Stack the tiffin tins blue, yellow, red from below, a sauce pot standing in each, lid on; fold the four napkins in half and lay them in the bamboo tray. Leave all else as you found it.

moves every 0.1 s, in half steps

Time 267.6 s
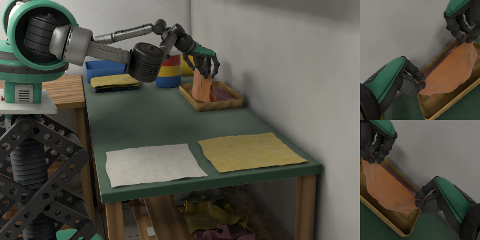C519 R527609695520598509586478546003t515539623i522550626m504562625r488551622l472552609e478576596 L516611736522598502402522497000t515466623i521453625m504449624r488453622l472451609e399581740

R515514503501500496500 L515512503501500496500
R518516503502500494500 L517514504502500494500
R518516503 L517514504502500494500
R517514504502500497500 L517516504501500496500
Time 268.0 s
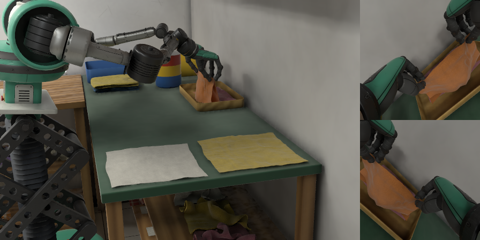C519 R531612696523597510585475546003t515539623i522550626m504562625r488551622l472552609e477577597 L520614737525597503403525498000t515466623i521453625m504449624r488453622l472451609e401583739

R517514504502500494500 L518516503501500496500
R517516504 L517516504502500497500
R515516503501500496500e498498506 L517516504503500495500
R515516503502502497500 L517514504502500494500
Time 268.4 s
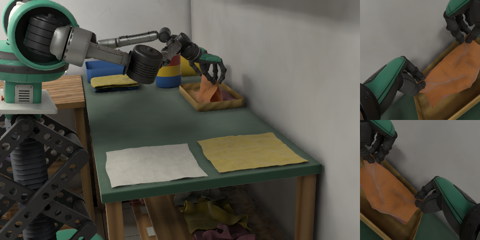C519 R535616697526596510584472546003t515539623i522550626m504562625r488551622l472552609e476578598 L524617738528596504404528498000t515466623i521453625m504449624r488453622l472451609e403584737

R515514503503502495500 L517516504
R515518503501502496500 L515516503501502496500
R515518503501500496500 L515516503501502496500
R514516505501500496500 L515518503501500496500
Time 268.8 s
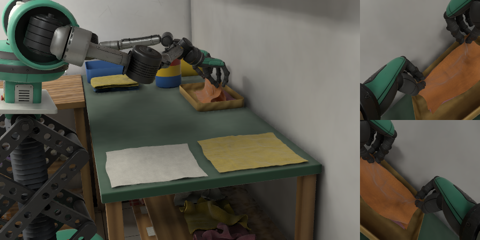C519 R538619698529595511584469545003t515539623i522550626m504562625r488551622l472552609e475579600 L527621739531595504405531499000t515466623i521453625m504449624r488453622l472451609e405585734

R513516502501500496500 L515518503501500496500
R513516502501502496500 L515518503503500495500
R515516503502502494500 L517516504
R515516503 L515516503501500496500
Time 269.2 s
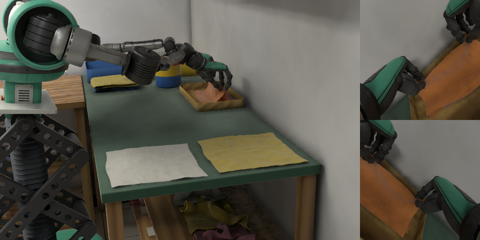C519 R541623699532594511583466544003t515539623i522550626m504562625r488551622l472552609e474580602 L531624739533594506406533500000t515466623i521453625m504449624r488453622l472451609e408585732

R515518503502500497500 L515516503499500494500
R514518505502500494500 L515518503502500494500
R514518505502500494500 L515518503502500494500
R513518502502500494500 L514518505502500494500
